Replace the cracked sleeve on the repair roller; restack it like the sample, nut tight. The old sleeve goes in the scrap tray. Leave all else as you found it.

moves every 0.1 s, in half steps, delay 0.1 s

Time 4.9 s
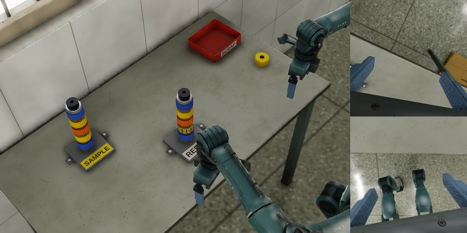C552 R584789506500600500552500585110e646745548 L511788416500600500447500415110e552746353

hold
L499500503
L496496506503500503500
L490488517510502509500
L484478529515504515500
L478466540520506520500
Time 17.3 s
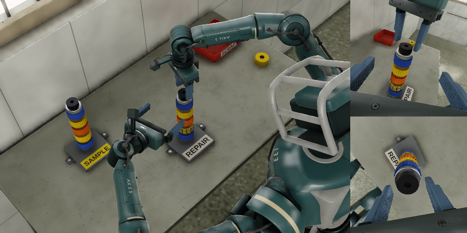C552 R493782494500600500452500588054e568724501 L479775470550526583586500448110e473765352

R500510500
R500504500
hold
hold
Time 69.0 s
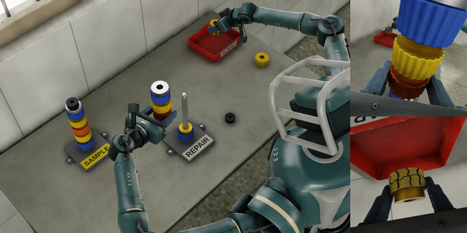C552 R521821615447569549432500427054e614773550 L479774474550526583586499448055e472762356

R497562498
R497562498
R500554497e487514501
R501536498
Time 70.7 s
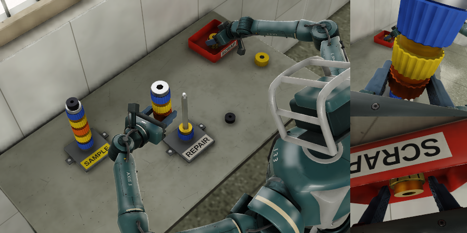C552 R520834615447569549432500427065e612778550 L479774474550526583586499448055e472762356

hold
hold
R500500500500500500460
R500500500500500500460
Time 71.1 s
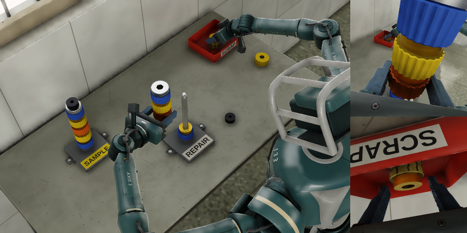C552 R521833615447569549432500427065e613777550 L479774474550526583586499448055e472762356

R500500500500500500460
R500498500500500500460
R500498500500500500460
R500498500500500500490
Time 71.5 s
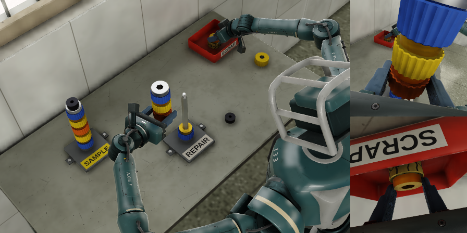C552 R520833615447569549432500427043e612777550 L479774474550526583586499448055e472762356

R500498500500500500490
R501498498499500502490
hold
R502498501500500500500
hold
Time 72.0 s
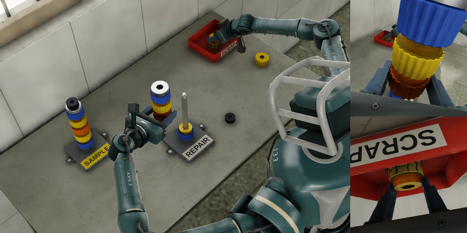C552 R520833615447569549432500427043e612777550 L479774474550526583586499448055e472762356

hold
hold
R501480498
R502460497
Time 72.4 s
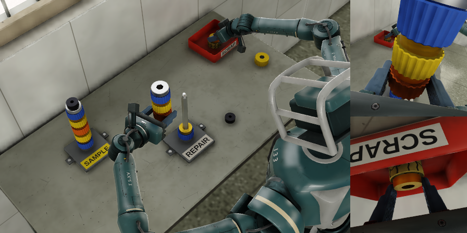C552 R520832615447570549432500427043e613777550 L479774474550526583586499448055e472762356

R512446494500496500500
R527446487500488500500
R549464476500476500500
R569486466500468500500
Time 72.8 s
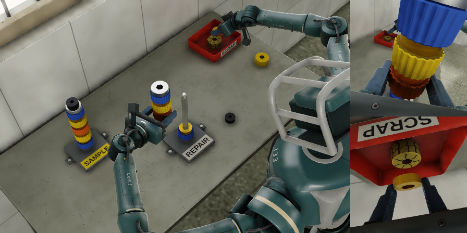C552 R526822612443570544439500421043e622774550 L479774474550526583586499448055e472762356

R580500462499464502500
R585504458499460502500
R588506458500460500500
R588506458500460500500
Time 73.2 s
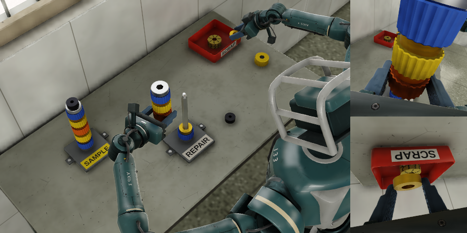C552 R545823603433569526464500407043e643779544 L479774474550526583586499448055e472762356

R588506458498460499500
R588508458498460499500
R588508458497464500500
R584510460499468502500
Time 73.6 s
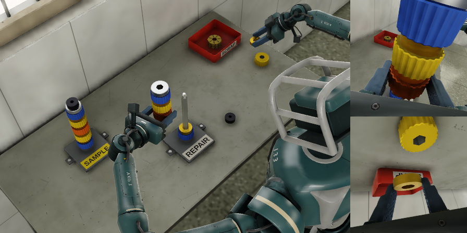C552 R564824594428570506492500400043e656781537 L479774474550526583586499448055e472762356

R576514467500476500500
R564518473498486499500
R550518479
R536516484
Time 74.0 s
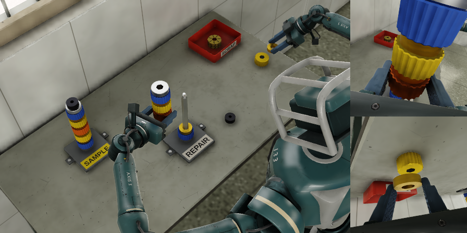C552 R578828588428569497504500400043e664782531 L479774474550526583586499448055e472762356

R519508491
R507502498
hold
hold
R484502501
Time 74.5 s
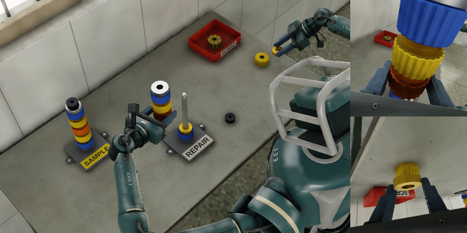C552 R580829587428570497504500400043e666782530 L479774474550526583586499448055e472762356

R464504501
R446508500
R438512500
R453516500502498501500
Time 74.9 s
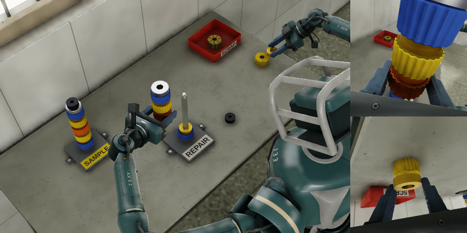C552 R573830587428570497504500400043e662782533 L479774474550526583586499448055e472762356

R473516500
R487514501
R497510500
hold
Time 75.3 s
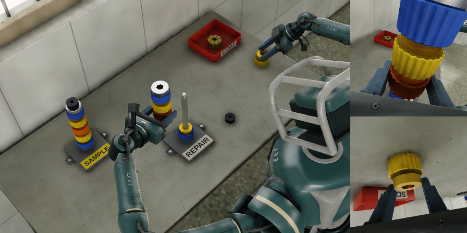C552 R565834588428569497505500400043e657782537 L479774474550526583586499448055e472762356

R501500498500500500525
hold
hold
hold
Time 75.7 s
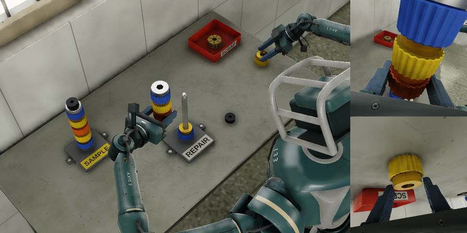C552 R565834588428569497504500400058e657782537 L479774474550526583586499448055e472762356

hold
hold
R500502500
R500510500
R501520498
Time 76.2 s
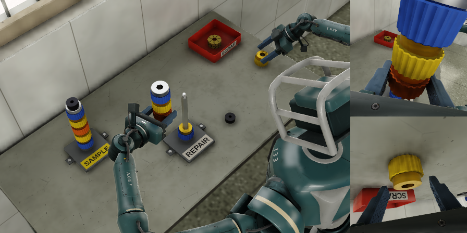C552 R565835588428569497504500400068e657782537 L479774474550526583586499448055e472762356

R500524500
R500522500
R500514500
hold
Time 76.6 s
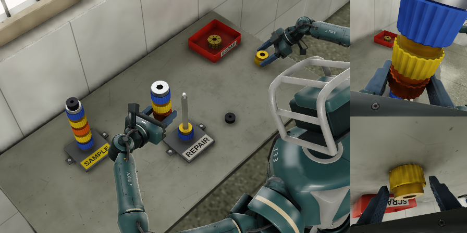C552 R565840587428569497505500400068e656782537 L479774474550526583586499448055e472762356

hold
R503498500500500500460
R501498498500500500460
R500498500500500500460
R500500500500500500460
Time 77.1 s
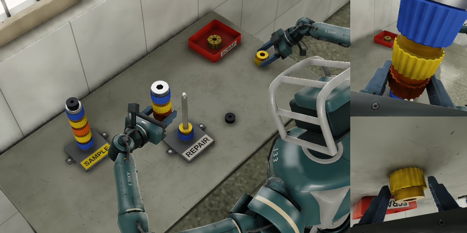C552 R565840587428569497505500400055e656782537 L479774474550526583586499448055e472762356

R500500500500500500490
R500500500500500500490
R500500500500500500490
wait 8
R500494500
R500486500
